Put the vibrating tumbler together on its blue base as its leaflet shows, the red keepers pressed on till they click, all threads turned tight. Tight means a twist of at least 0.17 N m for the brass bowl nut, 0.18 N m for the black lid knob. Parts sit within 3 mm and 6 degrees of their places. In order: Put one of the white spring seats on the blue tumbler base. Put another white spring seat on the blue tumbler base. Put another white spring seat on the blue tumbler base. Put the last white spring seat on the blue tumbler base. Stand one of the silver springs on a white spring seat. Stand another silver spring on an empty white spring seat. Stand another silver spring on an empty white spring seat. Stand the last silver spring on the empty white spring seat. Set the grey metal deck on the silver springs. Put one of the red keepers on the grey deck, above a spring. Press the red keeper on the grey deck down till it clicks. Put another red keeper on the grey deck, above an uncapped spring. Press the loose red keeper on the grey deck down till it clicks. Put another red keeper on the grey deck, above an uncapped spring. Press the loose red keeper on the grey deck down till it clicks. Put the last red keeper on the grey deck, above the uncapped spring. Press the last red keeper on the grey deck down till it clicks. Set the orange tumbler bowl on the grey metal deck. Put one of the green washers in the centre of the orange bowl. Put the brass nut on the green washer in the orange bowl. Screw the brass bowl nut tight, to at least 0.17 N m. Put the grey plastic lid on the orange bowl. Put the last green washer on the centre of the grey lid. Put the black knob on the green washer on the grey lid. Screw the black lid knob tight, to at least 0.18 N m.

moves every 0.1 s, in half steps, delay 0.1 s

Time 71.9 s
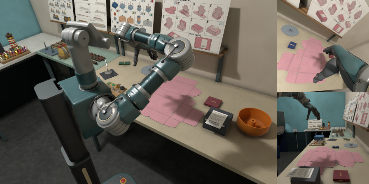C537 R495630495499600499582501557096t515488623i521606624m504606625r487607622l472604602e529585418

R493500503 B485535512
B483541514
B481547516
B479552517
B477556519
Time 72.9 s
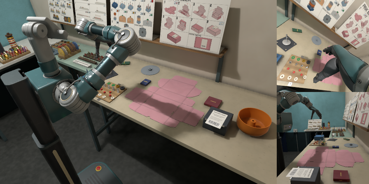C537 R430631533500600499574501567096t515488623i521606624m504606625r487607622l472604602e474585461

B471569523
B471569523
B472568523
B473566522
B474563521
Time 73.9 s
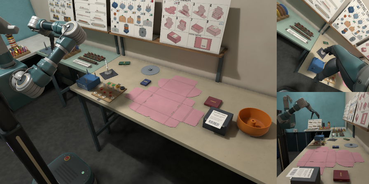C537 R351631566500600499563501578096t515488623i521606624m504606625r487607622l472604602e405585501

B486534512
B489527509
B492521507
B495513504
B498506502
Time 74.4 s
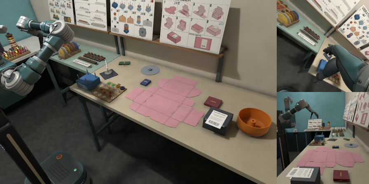C537 R334631571500600499561501580096t515488623i521606624m504606625r487607622l472604602e390585508

hold
hold
hold
hold
hold
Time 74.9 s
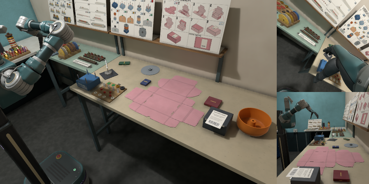C537 R334631571500600499561501580096t515488623i521606624m504606625r487607622l472604602e390585508

hold
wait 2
R496500499500500502500
R492504497499502506500
R489508494498504514500e508506497
R483510493497506524500e513506492
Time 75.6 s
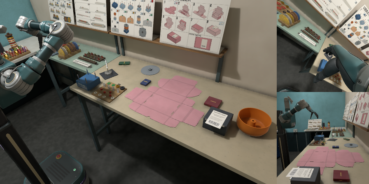C537 R333631571497600499561503579096t515488623i521606624m504606625r487607622l472604602e391586508

R475512490495508534500e520512489
R468512485494510542500e524518489
R462510482490514551500e528520486
R456506481489520559500e533524483
R453496479486526569500e535528479
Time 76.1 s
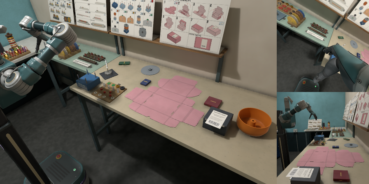C537 R324634567461592495563531572096t515488623i521606624m504606625r487607622l472604602e397590505

R449484478481530576500e538532475
R451470479474536583500e541534472
R454456481469542588500e541538470
R464438487462546595500e544542464
R477422495455550601500e544546460
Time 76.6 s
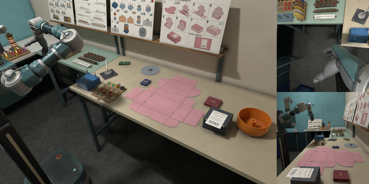C537 R310625563409542503540582541096t515488623i521606624m504606625r487607622l472604602e407598497

R495410505446554605500e543546456
R520402517440556608500e541548452
R547400527433556611500e540552447
R572404535429554615500e536550445
R590416537428550617500e532550444
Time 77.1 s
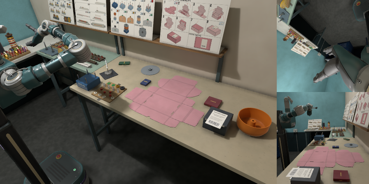C537 R316598568420466550456589490096t515488623i521606624m504606625r487607622l472604602e417609484

R596432536433546613500e528548448
R591452529440540604500e520546459
R578470522448536593500e515538468
R571492514454534582500e512536471
R575512511452536576500
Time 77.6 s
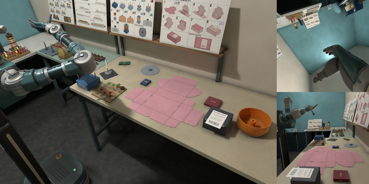C537 R342584578488464592401507490096t515488623i521606624m504606625r487607622l472604602e422618474

R599534513449540573500e512532461
R636554510447548575500e511538451
R676576502442558578500
R701594483442564580500e510532421
R702606457444564579500e504532416
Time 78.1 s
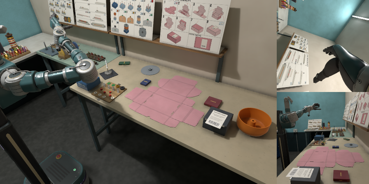C537 R379600580537521591424450542096t515488623i521606624m504606625r487607622l472604602e425626460

R686614432446562577500e501530411
R658610412449560571500e496518415
R628604400454556566500e491510422
R598594395459550559500e489506426
R574584394462544553500e488506433
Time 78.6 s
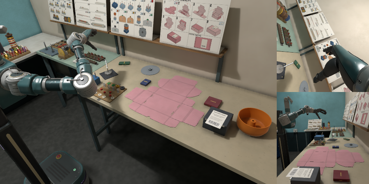C537 R421631558539581544495454589096t515488623i521606624m504606625r487607622l472604602e424630438

R552570396464538549500e487502439
R535556402469534544500e487502452
R523544414472530536500e488498458
R513534427478524529500e487498462
R507522440482518524500e490494472
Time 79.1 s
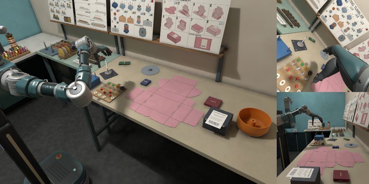C537 R432648531511599510537487592096t515488623i521606624m504606625r487607622l472604602e421631425

R502518456485512518500
R500510470490508511500
R498502486495504505500
hold
hold
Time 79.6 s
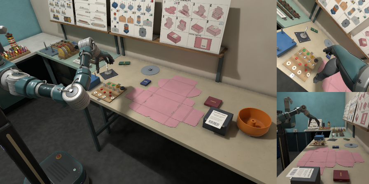C537 R433651522500600500545500589096t515488623i521606624m504606625r487607622l472604602e420630422

hold
hold
R496498499
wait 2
R496498499
Ri499500500m500496500
Ri498500500m500476497r500484501l500495503
Ri496500500m501449480r500456492l502471507
Ri495500500m502445456r502438465l507442492
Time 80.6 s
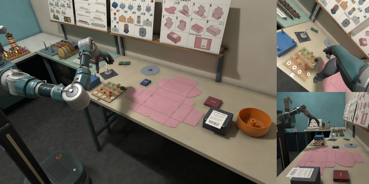C537 R432651522500600500545500589096t515488623i520606624m504591624r487597623l472601604e420630422

Rm502465456r503452448l507441463
Rm501487473r502477458l504465452
Rr501496480l501492466
Rm500499495l500501490
Rt500501500i500498500r500501495l500501496
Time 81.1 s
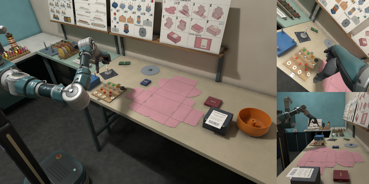C537 R432651522500600500545500589071t515488623i515604624m506544578r490539571l478538562e420630422

R494514499t500507501i500493501
R490536497t500512501i500488500
R485562492t500514500i500492499
R483580491500496500500t500513495i500495498
R481594491500492500500t500512488i500494490
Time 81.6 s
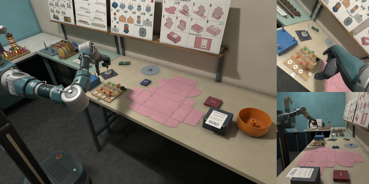C537 R431661521500600500545500589051t515501624i515590625m506544574r490540566l478539560e418631418

R479604491500488498500t500512484i500489483
R477610489500488498500t501510487i501489484
R477610489500488500500t501511493i501490491
R479600491500490500500t500503497i500497497
R483586491500492500500t500504499i500496499
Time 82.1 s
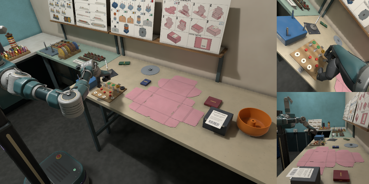C537 R426688518500600500536500593025t516519607i516575608m506544574r490540566l478539560e415633413

R485566494t500500499
R489550494t500508498i501491497m500500498r500500498l501500498
R492528497500500498500t500501500i500498500m500499500r500500499l501500500
R496510499t501504499i501495499m500500499l501500500
Rt500498501i499502502m500500501r500500501l500500501
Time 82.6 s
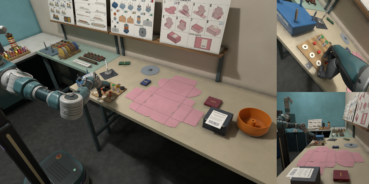C537 R423702517500600500533500594018t516524606i517569606m506543574r490540565l479539559e415635413

Rt500499501
hold
R498510500i500501500
R498524500
R496528499
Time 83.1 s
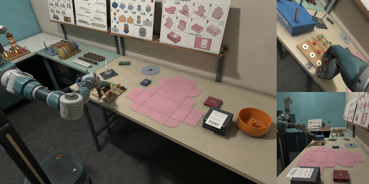C537 R423704517501600500533500594019t516523607i517570608m506544574r490540566l479539559e415636413

R498522500
R498516500
R498510500
R498510500
R496512499
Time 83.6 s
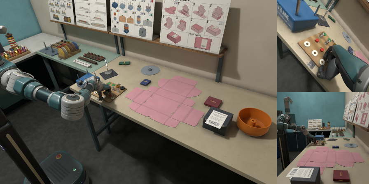C537 R423709517501600500533500594020t516523607i517571608m506544574r490540566l479539559e415638414

R496508499
hold
hold
Rt501505500i500496501
hold
Ri501495500
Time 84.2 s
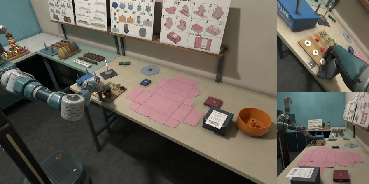C537 R423710517501600500533500594015t517526606i517568608m506544574r490540566l479539559e415638414

Ri501495500
Rt500501500i500495500
Rt500502500i500496500
Rt500499500i500499500
Rt500502499i500498499m500500499r500500499l500500499
Rm500500497r500500497l500500498
Rt501504499i501496499l501500497
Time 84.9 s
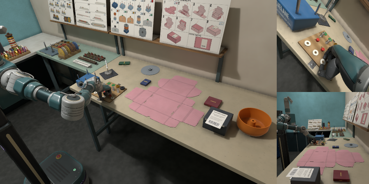C537 R423710517501600500533500594010t517528606i518563607m506543574r490540566l478539559e415638414

R496498499m500500497r500500497
R496490499i501495499m500500497r500500497l501501498
R496482501t500504498i501494498m500500497l500501498
R493474505t500505498i501493497m500500497r500501497
R490470513t500506497i501492497m500500497l500501498
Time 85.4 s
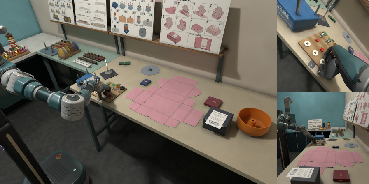C537 R423708517501600500533500594009t518529607i518563608m506544569r490540561l479540555e415637414

R482462526
R472452538t500508496i501491496m500500497r500501498l500501498
R466436550e517508539
R461428559500498500500e520508554
R453428570m500501498r500501498l500501498
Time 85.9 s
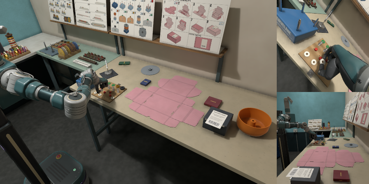C537 R418695526501600500533500594009t517529607i518563608m506544565r490542558l478541553e419639423

R446440579
R443456589500498500500
R440472592
R437484596500498500500
R437490596500498500500
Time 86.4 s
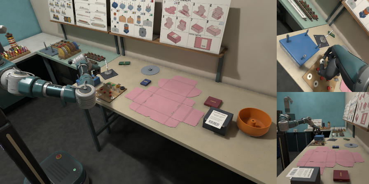C537 R404683548500600500531500595010t517529607i518563608m506545563r490542556l478542551e423647450

R437490596e491514614
R440492590502498500500e484506607
R448492581
R456494566
R464494549
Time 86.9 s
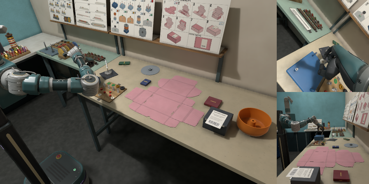C537 R389681571500600500530500595010t517529607i518563608m506545563r490542556l478542551e419650477

R475496535
hold
hold
hold
R498498500
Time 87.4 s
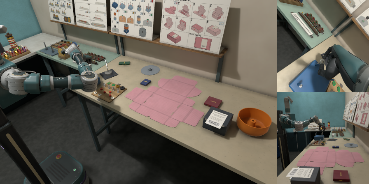C537 R385681577500600500530500595010t517529607i518563608m506545563r490542556l478542551e417650482

R496502501
R496510499
R498516498
R501514496
R498512498
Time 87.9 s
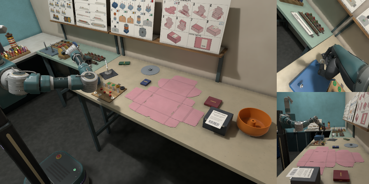C537 R386683577500600500530500595010t517529607i518563608m506545563r490542556l478542551e417651481

R496512499
R496512501
R498510500
R498508500
hold
